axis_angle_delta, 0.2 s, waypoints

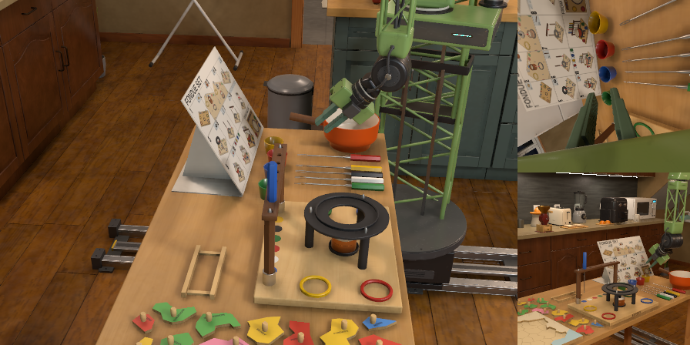R 724 -122 165, 8 -69 -72, -33 67 -67, 22. Base. Camera 2196 350 885, -80 -35 -49, -40 92 0

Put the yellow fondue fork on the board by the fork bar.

position: -1.0 2.7 -2.2; rotation: 0.03 0.51 0.86 19.2
base: 0.0 0.0 0.0
